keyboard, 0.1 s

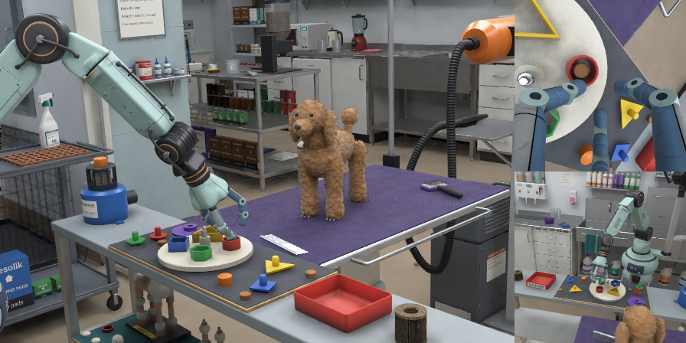R -86 510 1528, 43 88 22, 79 -24 -56, 39, tips 0 -28 147, 24 14 147, -24 14 147. Base. Camera 597, -1 24 97, 100 5 0

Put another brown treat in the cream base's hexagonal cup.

> f1 s24 e1
